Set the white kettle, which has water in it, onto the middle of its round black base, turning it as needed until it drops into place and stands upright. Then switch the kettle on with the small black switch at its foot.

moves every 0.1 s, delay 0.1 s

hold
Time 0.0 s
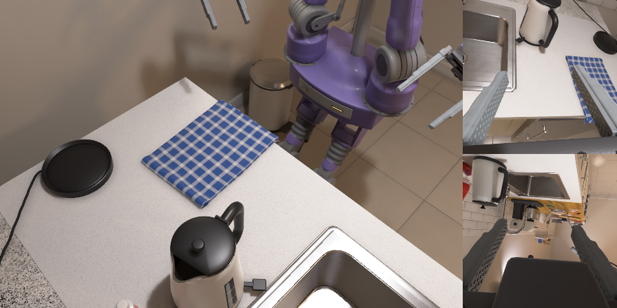C551 R500649477531542415593507537080e580607558 L587635387423550461440462570080e615609514

R500497500 L500497500
R499490499e500491499 L499490499e499491500
R499486499e500485498 L499485499e498485499
R499489499e500485498 L499489499e497485500
hold
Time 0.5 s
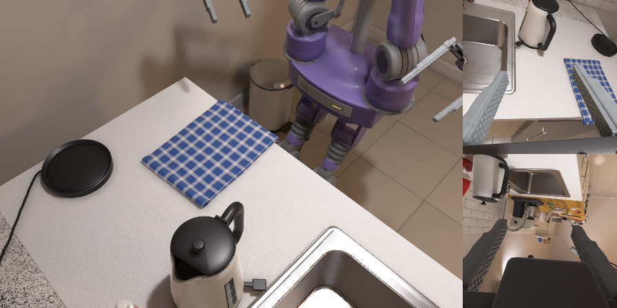C551 R500644477531542415593507537080e580603558 L587630386423550460440462570080e614605513

R502501502
hold
L502498502
hold
R498501496500499501500
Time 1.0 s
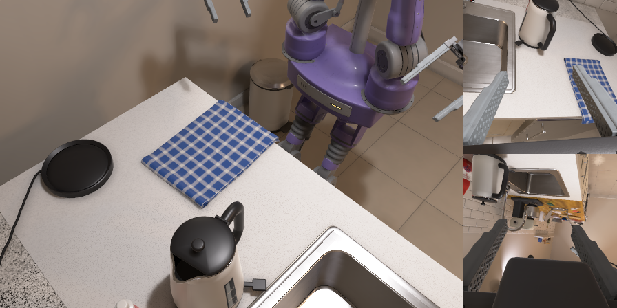C551 R501644477531542415593507537080e580603558 L587631387423550460440462570080e614605513

R501503491501497505500
R503505483501495511500
R503507470502491518500
R503510459503488523496
R503512452503486527500
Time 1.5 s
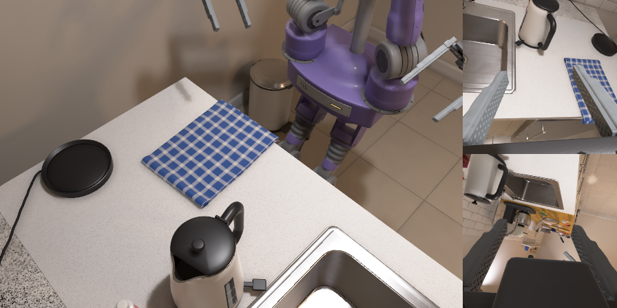C551 R502647465531552420583527549080e576602560 L587631387423550460440462570080e614605513

R504514450503485530494
R504513448503485531500
R503513448503485531500
R502513447503485532500
R502512447503485532496
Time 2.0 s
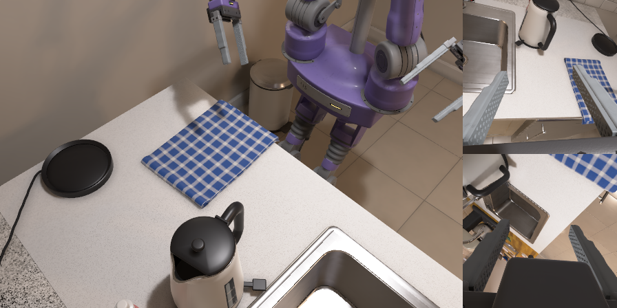C551 R503655438517570431541559570074e563602557 L587631387423550460440462570080e614605513

R502512447503484531500
R502512447503484531500
R502511447503485531500
R502511447503485531496
R501511447503485531500
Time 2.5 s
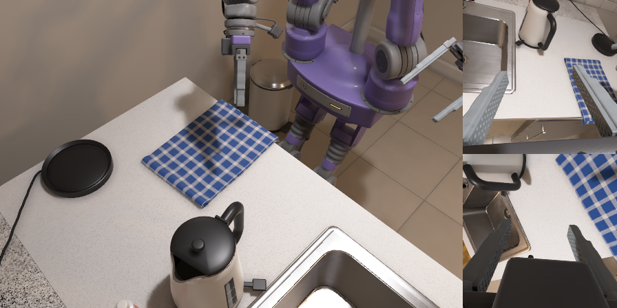C551 R504661410493578437483561577066e554604542 L587631387423550460439462570080e614605513

R501510446503485531500
R502509446503485531500
R502509447504485531496
R502509447504485531500
R502509447503485530500
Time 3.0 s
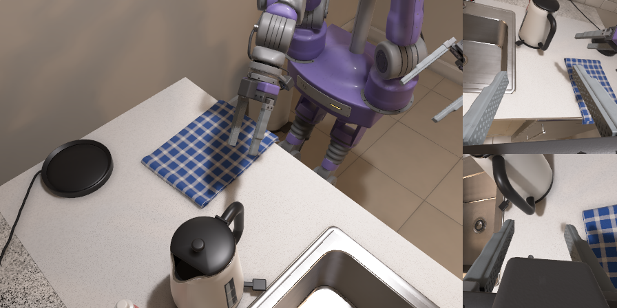C551 R505666381468571437434531569062e551611521 L587631387423550460439462570080e614605513

R502507452502486527500
R501506460502488522500
R501504473502492516500
R501502484501495510497
R501501493500498505497
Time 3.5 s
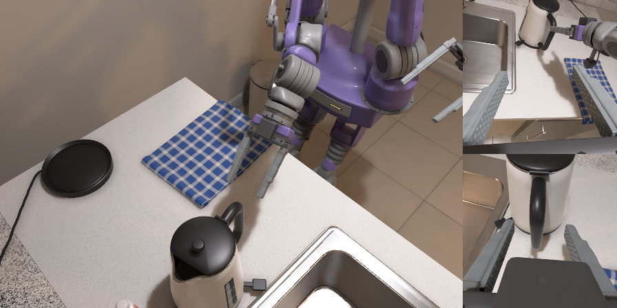C551 R506669362457560432416501555059e551620506 L587631387423550460440462570080e614605513

R500500498
hold
hold
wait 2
R496505495
R493510490
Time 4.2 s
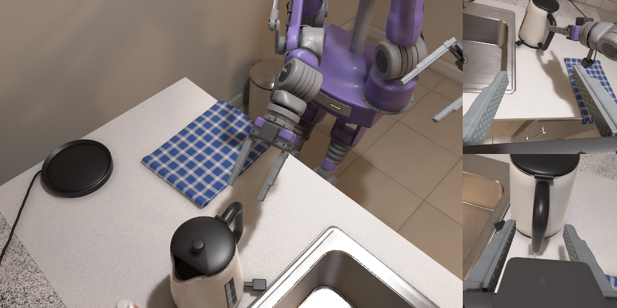C551 R506669362456559432416500555059e551621505 L587631387423550460440462570080e614605513

R489515484
R487518480
R485519478
R485519479
R488516482
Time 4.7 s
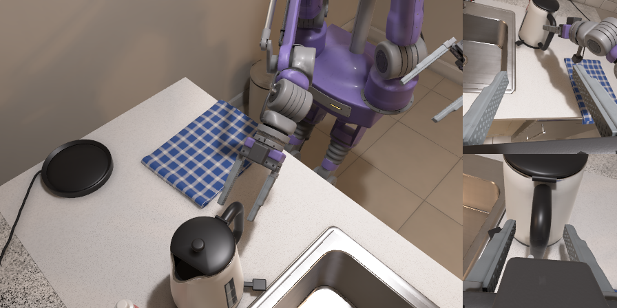C551 R500678352456559432416500555059e548632495 L587631387423550460440462570080e614605513

R491512485
R494509489
R495507492
R497504495
hold
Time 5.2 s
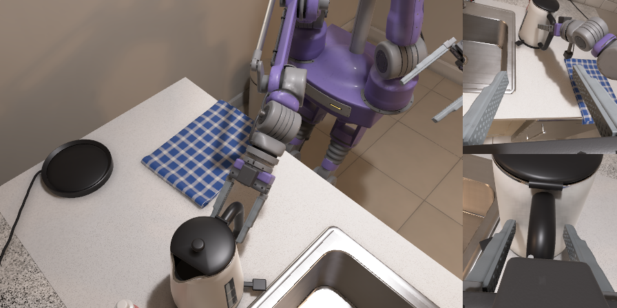C551 R495683346456559432416500555059e546640489 L587631387423550460440462570080e614605513

hold
R500500501500500500460
R500500500500500500460
R500500500500500500460
R500500500500500500460
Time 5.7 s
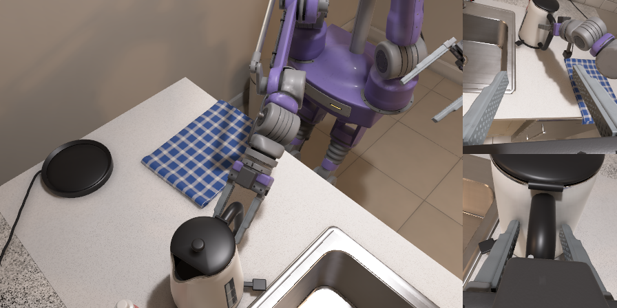C551 R495683345456559432416500555035e546640489 L587631387423550460440462570080e614605513

R499501500500500500465
hold
hold
hold
R499495499
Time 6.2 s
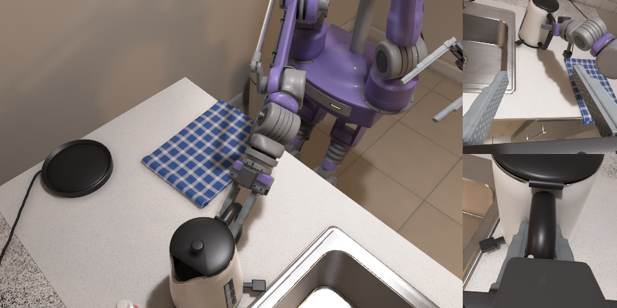C551 R495683346456559432416500555024e546640489 L587631387423550460440462570080e614605513

R499488499
R500480500
R501475500
R501475502
R501481501
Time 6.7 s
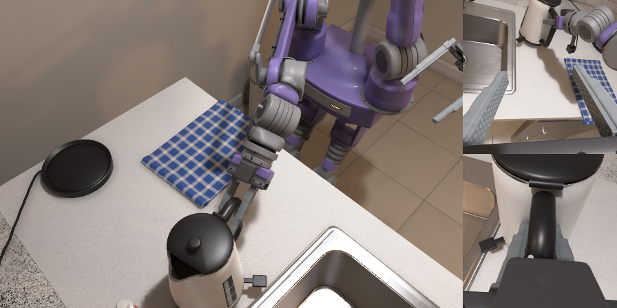C551 R495676345457561434416500555024e546641488 L587631387423550461440462570080e614605513

R500489501
hold
hold
R501496501497500502500
R501496500496500502500
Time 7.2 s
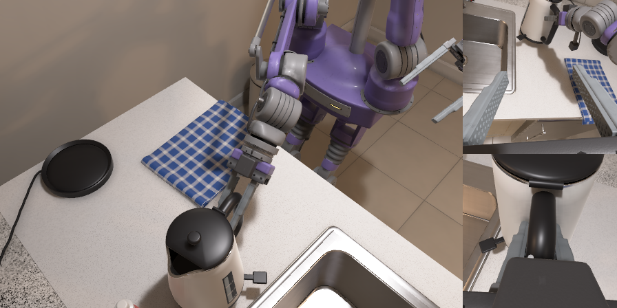C551 R495674345457561433416500555024e546641488 L587631386423550461440462570080e614605513

hold
R501496501497500502500
R500496501
hold
R500496501
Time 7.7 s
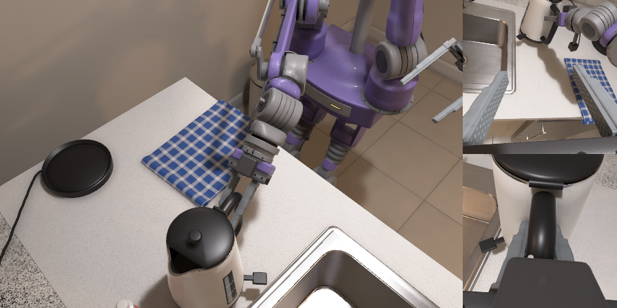C551 R495674345456559432416500555024e546640489 L587631387423550461440462570080e614605513

R496493505497500502500
R491489510
R483486516
R477486522
R470488528
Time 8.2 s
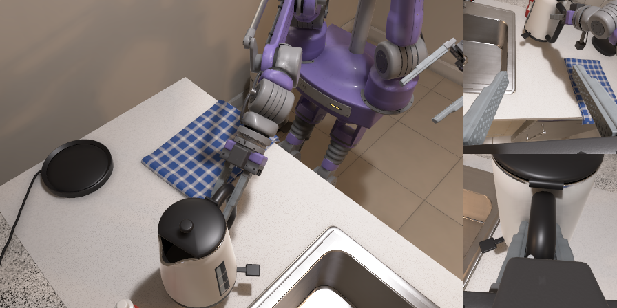C551 R489670351456559432416500554024e544634494 L587631386423550461440462570080e614605513

R465492533
R461495537
R460496537
R460496537
R461496537
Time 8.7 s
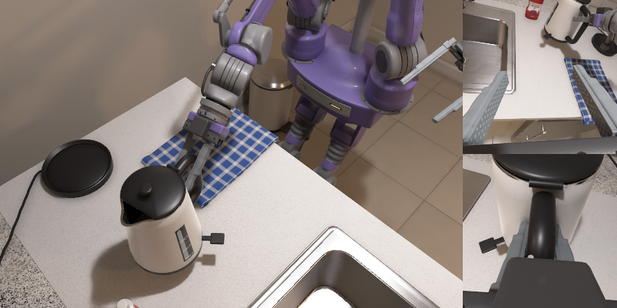C551 R469669369457559432416501554024e539624507 L587631387423550461440462570080e614605513

R461496537
R460496537
R460496537
R460497537
R461497537498501503500
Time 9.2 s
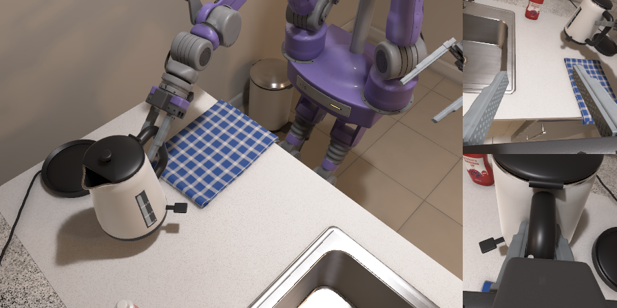C551 R448669389457559432416501554024e534619516 L587631387423550461440462570080e614605513

R461496537
R461496537
R461496537
R461497537
R461496536
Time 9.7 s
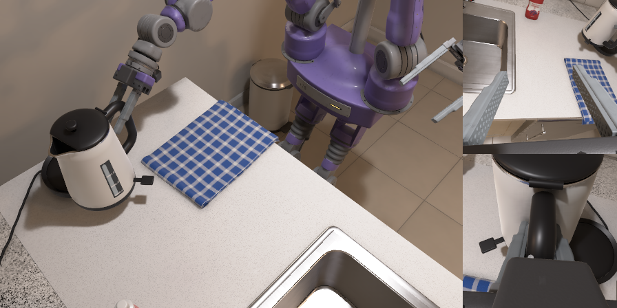C551 R427669408456559432416500554024e529618523 L587631387423550461440462570080e614605513

R463497535
R465498533
R471501528
R478504521
R487504514
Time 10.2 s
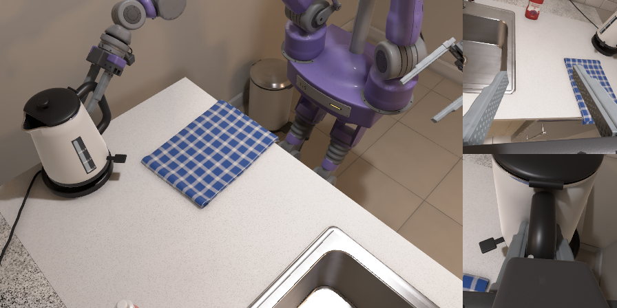C551 R409671424456558432416500555024e522621526 L587631387423550461440462570080e614605513

R493503509
R497500504
hold
hold
R502496500497500501500
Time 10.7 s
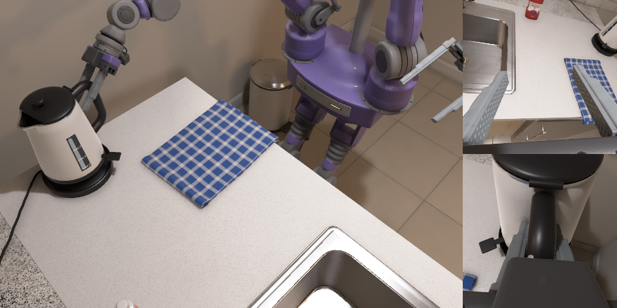C551 R407672426455559432416499555024e521621526 L587631387423550461440462570080e614605513

hold
L501500501
hold
hold
hold
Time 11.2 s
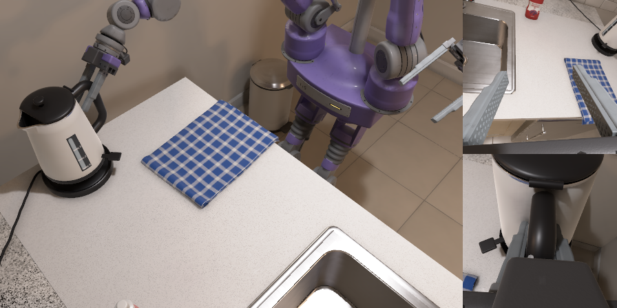C551 R407672426456559432416500555024e521621526 L587631387423550461440462570080e614605513

R502495500
hold
hold
R501496501
hold
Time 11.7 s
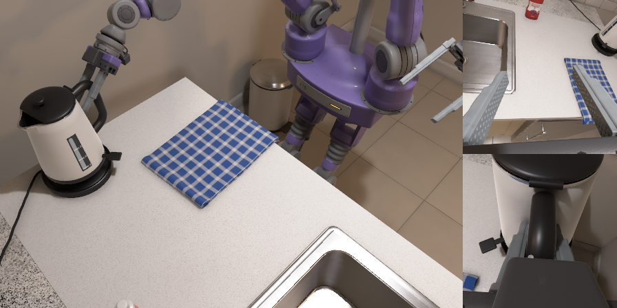C551 R407672426456559432416500555024e521621526 L587631387423550461440462570080e614605513

R501499501
R501504500
R501508499
R501509500
R501508500
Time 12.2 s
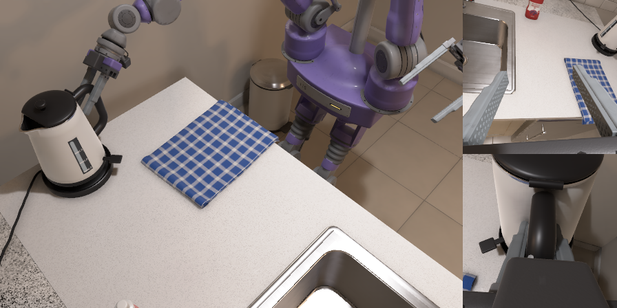C551 R407676426456558432416500555024e520622526 L587631387423550461440462570080e614605513

R501506501
R502503501
hold
hold
hold
